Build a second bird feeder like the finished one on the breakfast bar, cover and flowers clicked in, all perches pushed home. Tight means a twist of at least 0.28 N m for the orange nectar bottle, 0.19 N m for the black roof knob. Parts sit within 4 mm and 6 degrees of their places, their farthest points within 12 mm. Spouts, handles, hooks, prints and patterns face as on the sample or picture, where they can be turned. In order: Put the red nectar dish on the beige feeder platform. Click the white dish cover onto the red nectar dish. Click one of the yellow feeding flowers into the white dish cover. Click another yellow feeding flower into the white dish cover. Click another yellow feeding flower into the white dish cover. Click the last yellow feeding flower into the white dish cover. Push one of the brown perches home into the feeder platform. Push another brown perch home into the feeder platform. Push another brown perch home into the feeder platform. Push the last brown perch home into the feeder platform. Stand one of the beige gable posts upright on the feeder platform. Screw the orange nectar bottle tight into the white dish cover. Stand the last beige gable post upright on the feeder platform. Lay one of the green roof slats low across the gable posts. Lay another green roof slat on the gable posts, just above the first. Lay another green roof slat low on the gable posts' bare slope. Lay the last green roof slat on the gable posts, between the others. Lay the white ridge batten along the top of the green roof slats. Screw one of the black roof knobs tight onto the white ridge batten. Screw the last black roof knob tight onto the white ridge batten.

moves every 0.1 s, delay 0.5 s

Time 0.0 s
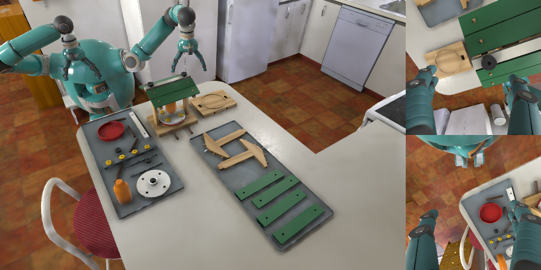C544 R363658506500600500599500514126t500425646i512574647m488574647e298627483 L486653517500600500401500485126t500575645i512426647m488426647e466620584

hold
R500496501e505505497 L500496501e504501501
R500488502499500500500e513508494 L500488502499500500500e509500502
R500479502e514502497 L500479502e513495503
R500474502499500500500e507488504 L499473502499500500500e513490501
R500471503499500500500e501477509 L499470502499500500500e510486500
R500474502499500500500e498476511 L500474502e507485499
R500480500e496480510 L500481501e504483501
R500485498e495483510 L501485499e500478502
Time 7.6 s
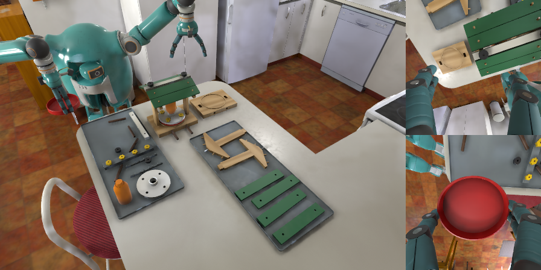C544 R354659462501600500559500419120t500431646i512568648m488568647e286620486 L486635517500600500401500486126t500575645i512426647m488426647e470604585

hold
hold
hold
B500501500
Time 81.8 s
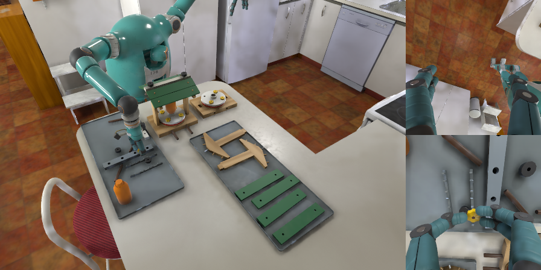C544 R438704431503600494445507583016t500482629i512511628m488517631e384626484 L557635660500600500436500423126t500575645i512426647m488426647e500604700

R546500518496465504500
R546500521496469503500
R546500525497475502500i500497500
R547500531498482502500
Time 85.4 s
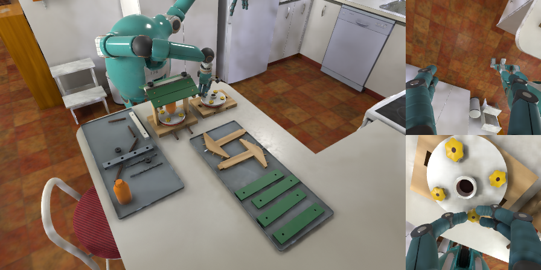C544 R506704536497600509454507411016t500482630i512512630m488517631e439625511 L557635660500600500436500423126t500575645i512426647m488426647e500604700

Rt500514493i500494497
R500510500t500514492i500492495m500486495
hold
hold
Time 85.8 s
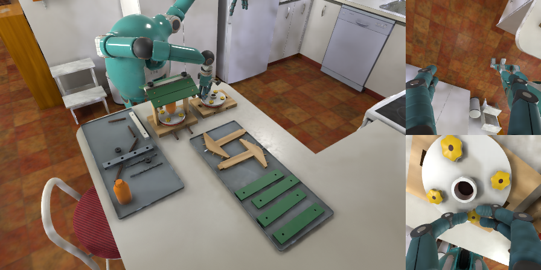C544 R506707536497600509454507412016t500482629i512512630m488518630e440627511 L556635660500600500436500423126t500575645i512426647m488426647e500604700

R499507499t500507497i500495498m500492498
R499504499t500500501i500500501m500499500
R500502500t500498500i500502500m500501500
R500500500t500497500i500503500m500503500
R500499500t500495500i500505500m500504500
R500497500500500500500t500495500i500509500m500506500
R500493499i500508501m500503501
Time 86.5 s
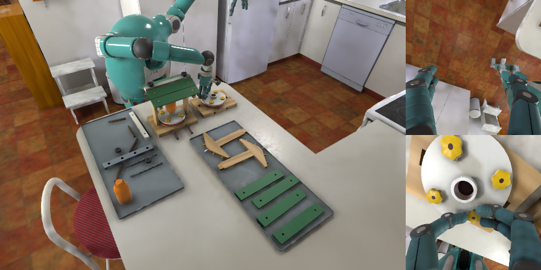C544 R506707536497600509454507412016t500482629i512512630m488518630e440628511 L556635660500600500436500423126t500575645i512426647m488426647e500604700

R502488495t500499501
R507484484500500499500
R512482471499500498500i500502500
R518486458499501497500
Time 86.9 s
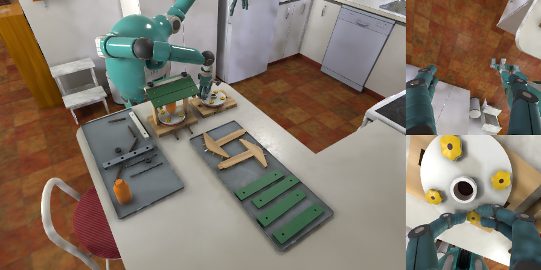C544 R507707536497600509454507411021t500479629i512514630m488520630e440627511 L557635660500600500436500423126t500575645i512426647m488426647e500605700

R522491448499502497500
R521495442499504496500
R517497440498507496500
R509501440498513496500
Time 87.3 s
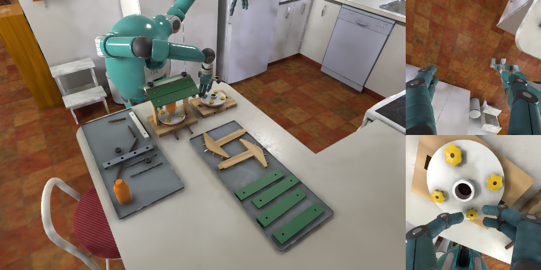C544 R508702533497600509454507411030t500476629i512522630m488523631e439626511 L556635660500600500436500423126t500575645i512426647m488426647e500604700

R500505440498518497500
R488508440499524497500
R479510443499527497500
R470510444499525498500
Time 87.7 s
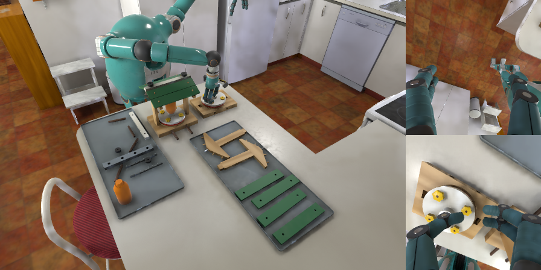C544 R516697512503600508452509413030t500476630i512523630m488523631e440631510 L557635660500600500436500423126t500575645i512426647m488426647e500604700

R465510447500521499500e473499476
R460509450500517499500
R456508453500514499500
R452507456500512500500
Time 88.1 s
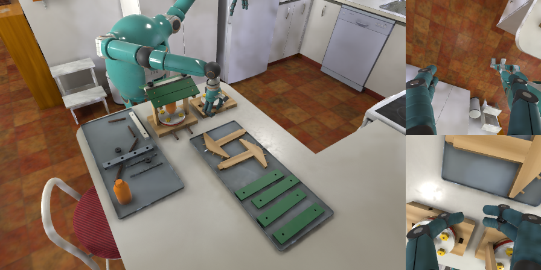C544 R516699487509599505432510428030t500476630i512523630m488523631e441637509 L557635660500600500436500423126t500575645i512426647m488426647e500604700

R450507459501511501500
R447507462501512502500
R446508467501514502500
R443507475501515502500
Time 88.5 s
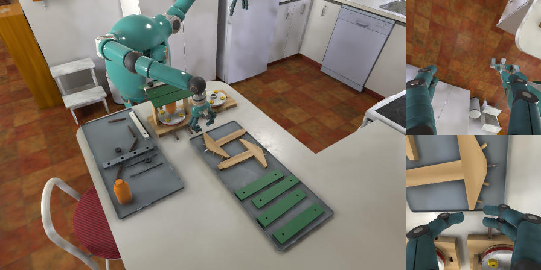C544 R501703464512599501412511453030t500476630i512523630m488523631e429637498 L557635660500600500436500423126t500575645i512426647m488426647e500604700

R442506483501516503500
R440504494501516503500e451483493
R442501505501516503500
R441498516501517504500
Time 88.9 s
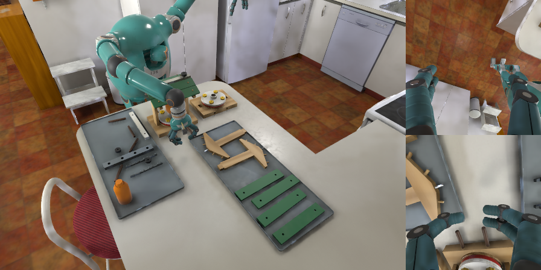C544 R480706446511599500405511470030t500476630i512523630m488523631e413637488 L556635660500600500436500423126t500575645i512426647m488426647e500604700

R442500523502516504500
R447500524501515504500
R455503522501513504500
R470505516501508502500
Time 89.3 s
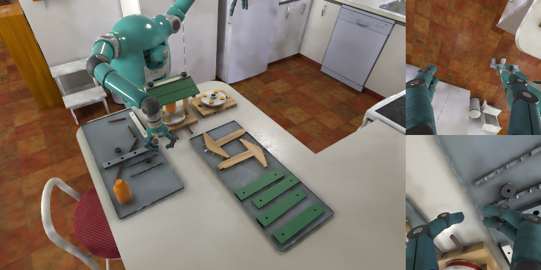C544 R455709438508600499401507493030t500476630i512523630m488523631e393633483 L556635660500600500436500423126t500575645i512426647m488426647e500604700

R485506508501504501500
hold
R499502500
R500500500
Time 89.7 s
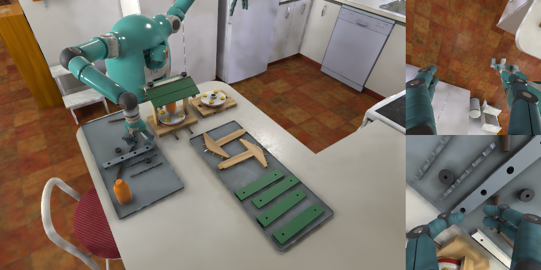C544 R430708446502600499402503517030t500476630i512523630m488523631e369626485 L556635660500600500436500423126t500575645i512426647m488426647e499604700

hold
R500500500
R499504500t500503499i500498500m500498500
R497509501t500501500
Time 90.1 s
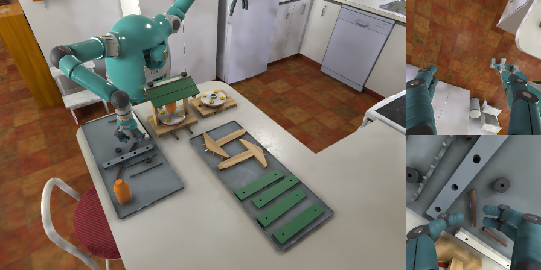C544 R421710451500600500403500525030t500476630i512523630m488523631e361626486 L556635660500600500436500423126t500575645i512426647m488426647e499604700

R495515502t500503498m500498499
R494517502t500500501m500499500
R494516502t500500501
R495512502t500499500
R496507501
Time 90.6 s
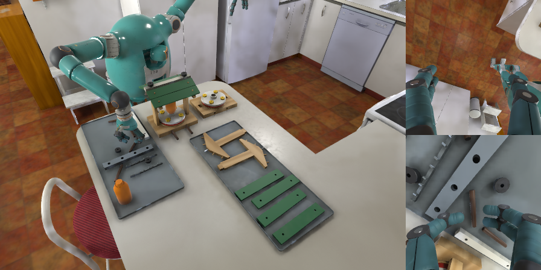C544 R421711451500600500403500525029t500477630i512523630m488523631e361626486 L557635660500600500436500423126t500575645i512426647m488426647e499604700

R496504501
Rm500501500
hold
hold
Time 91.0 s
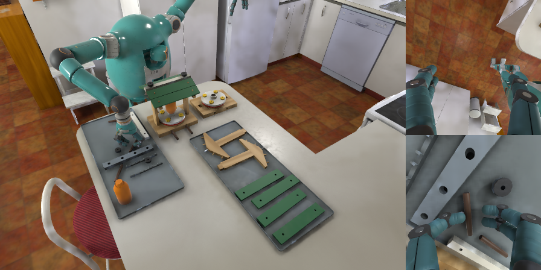C544 R419718452500600500403500525026t500478630i512521630m488521630e361628486 L557635660500600500436500423126t500575645i512426647m488426647e499604700

Rt500501501m500500501
R500502499501501500500t500505501i500496501m500496501
R500503499
Rt500504500i500495500m500495500
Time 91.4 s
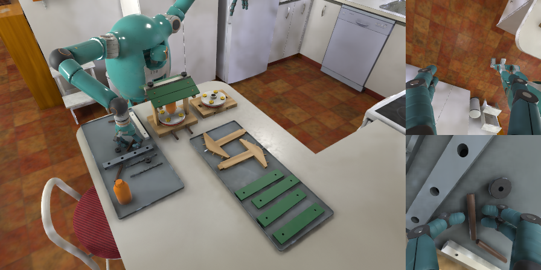C544 R418719452500600500403500525026t500477629i512521630m488520630e360628486 L557635660500600500436500423126t500575645i512426647m488426647e499604700

Rt500503500i500495500m500495500
Ri500495500m500495500
Rt500502500m500495500
Rt500503501i500496501m500496501
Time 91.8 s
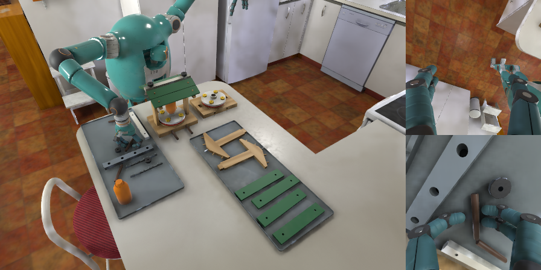C544 R418719452500600500403500526025t500479629i512520630m488520630e360628486 L557635660500600500436500423126t500575645i512426647m488426647e499604700

Rt500503501i500496501m500496501
Rt500503501i500496501m500496501
Rt500502499i500498499m500498499
Rt500509494i500493496m500493496
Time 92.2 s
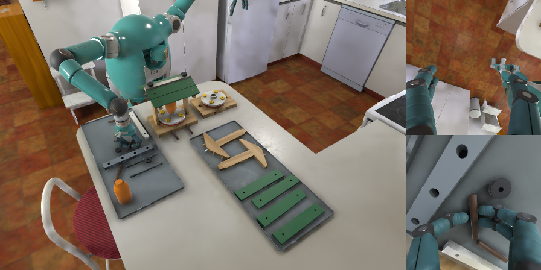C544 R418720452500600500403500526014t500483629i512515630m488514630e360628486 L557635660500600500436500423126t500575645i512426647m488426647e499604700

Rt500515489i500488492m500488492
R500502500t500517488i500487491m500486491 L499500499500499500500
R501496500t500517489i500486492m500486492 L496499495500495500500
R501487501t500516490i500486493 L492498490500490500500e493492496
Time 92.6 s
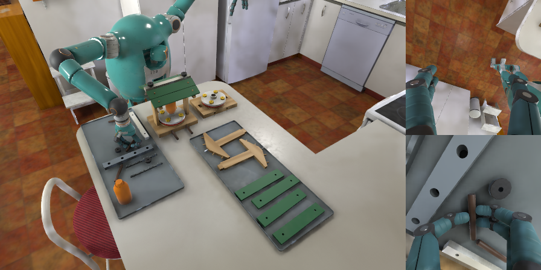C544 R418719452500600500403500526008t500485630i512511631m488510631e360628486 L556635660500600500436500423126t500575645i512426647m488426647e499604700

R502471503500499500500e494488504 L483498480500479500500
R503459506500498500500 L475501471500469500500
R507447509500497500500 L470502466499463500500
R507445513500495501500 L469505464499460501500e487484490
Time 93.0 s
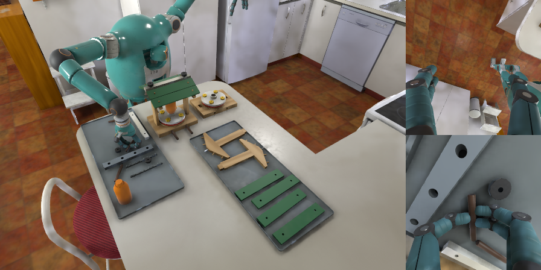C544 R417720452500600501403500526005t500487627i512510629m488509629e360628486 L556635660500600500436500423126t500575645i512426647m488426647e499604700

R509441514500494500500 L471504462500460501500e496491491
R510440515500494500500 L473505460500460501500e505497490
R510440515500494501500 L476505459499459500500e507497487
R509442515501494501500 L478505458499459500500e508496482
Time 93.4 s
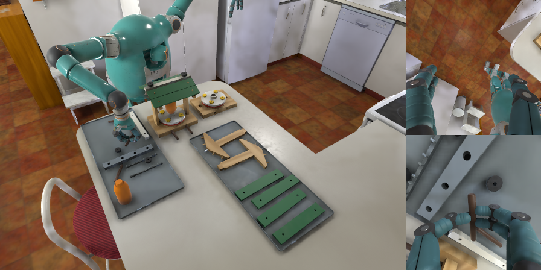C544 R419708453501600500403500525005t500488628i512510630m488509629e358625488 L550634652501600500461501408126t500575645i512426647m488426647e495599698

R509441514500495500500 L477503458499460501500e508495479
R509441514500495500500 L477504458499460501500e508495478
R508444514500495501500 L474504462499460501500e507497480
R508449513500495501500 L471504468500460500500e506498484
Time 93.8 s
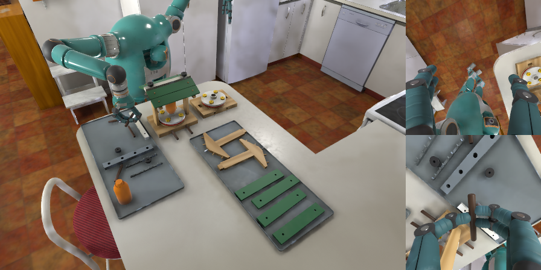C544 R422683459501600500401501517005t500488628i512510630m488509629e355619491 L537636636500600501518501402126t500575645i512426647m488426647e492594693

R506466510501496500500 L467505476500461501500e506501490
R504480506 L465503483499464501500e504501496
R501494502500499501500 L472504490499474501500e504503499
L483502495499485500500e504503500
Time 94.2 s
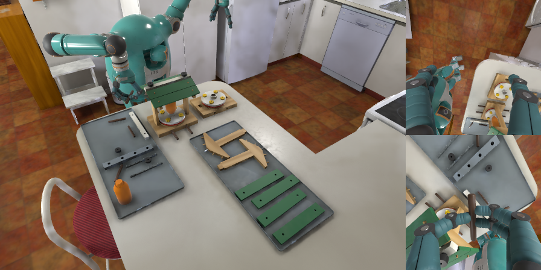C544 R426658465500600500400500509005t500488628i512510630m488509629e358613492 L527639618500600501570500429126t500575645i512426647m488426647e496592684

R500501500500500500500 L493502498500493501500e504503500
L498500500
hold
L500500500500500500500
